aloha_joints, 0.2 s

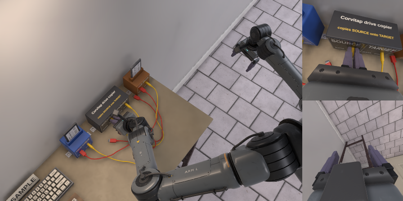R joints 17 -5 -7 88 11 -101 77, 535 -163 963, 6 9 -99, -98 -18 -7, 94. L joints 24 63 -63 85 0 -39 -86, 542 507 903, 67 31 -68, 42 -91 0, 10. Torso joints 577. Base. Camera -33 632 2144, 42 -23 -88, -45 -89 2
[0.425, 1.092, -1.097, 1.486, -0.001, -0.673, -1.493, 0.10, 0.300, -0.082, -0.124, 1.531, 0.193, -1.771, 1.345, 1.00, 0.577, 0.000, 0.000, 0.000]

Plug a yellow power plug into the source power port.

[0.418, 1.092, -1.105, 1.489, 0.029, -0.674, -1.503, 0.00, 0.300, -0.082, -0.124, 1.530, 0.192, -1.770, 1.345, 1.00, 0.577, 0.000, 0.000, 0.000]
